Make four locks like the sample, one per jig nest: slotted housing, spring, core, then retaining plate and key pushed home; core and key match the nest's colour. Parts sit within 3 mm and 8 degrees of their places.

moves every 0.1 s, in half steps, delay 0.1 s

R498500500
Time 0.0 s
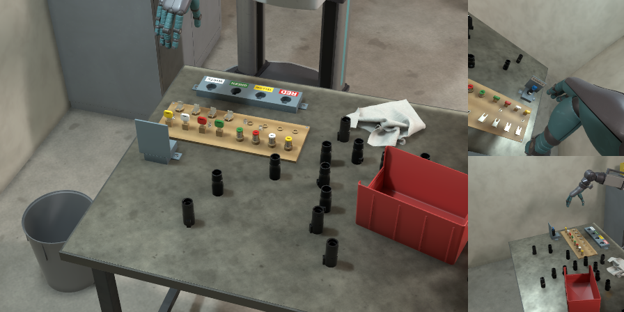C541 R463740635500600501451501413093t515490622i521603619m504605623r487605619l472601598e479698684

Rm500499500
Ri498500500m500485501r500493502l500498501
Ri496500500m500461494r500464501l501481507
Ri495500500m501442477r501442485l504457503
Rm502448466r503439464l509439482
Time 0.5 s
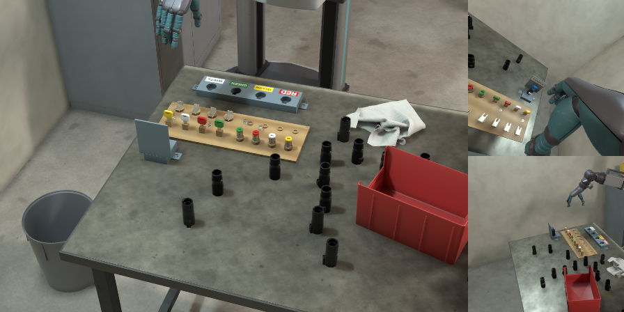C541 R463740635500600501451500413080t515490622i518603619m504567618r487571621l473582605e479698684

Rm502470470r504461461l509451468
Ri499500500m501489483r503483472l507474470
Rm501497493
Rr500499495
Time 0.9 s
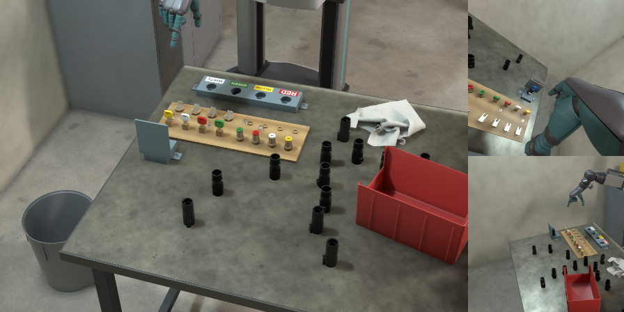C541 R463740635500600501451500413065t515490622i516603619m506537588r491532581l481533574e479698684

R498496500l501499498
R498488500r500500498l501499498e500488500
R498476500e500476500
R498466500l501500499e500466500
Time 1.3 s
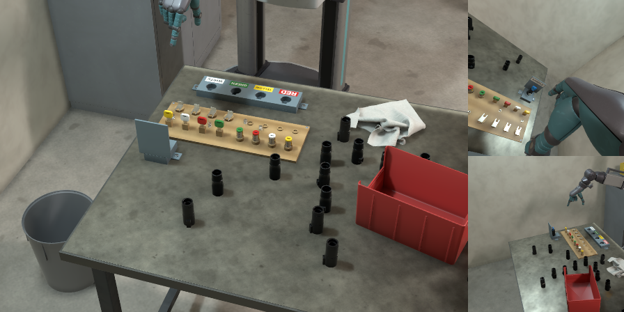C541 R463737635500600501451500413065t515490622i516603619m506536587r491532579l481532571e479695684

R498458500e500458500
R498448500e500448498
R496442500e498444498
R496450500e498450498
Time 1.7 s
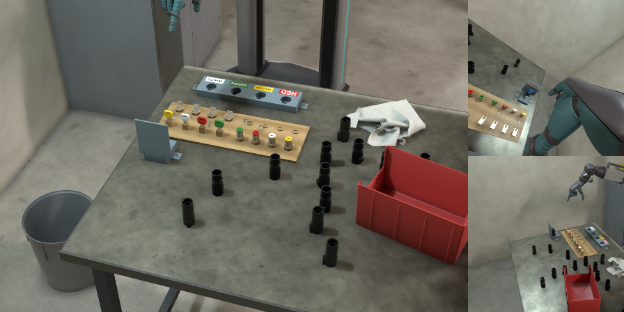C541 R463726635500600501451500413065t515490622i516603619m506536587r491532578l482532571e479684684

R498452500e500452498
R498456500e500456500
R498456500e500456500
R498454500e500454500
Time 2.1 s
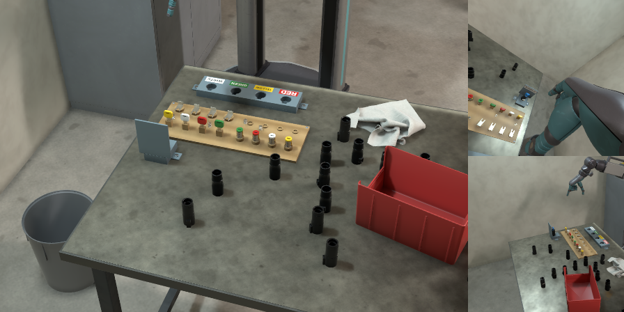C541 R463716636500600501451500413065t515490622i516603619m506536587r491532578l482532571e479674684

R498454500e500454500
R498454500e500454500
R498456498e500454500
R498456498e500456498
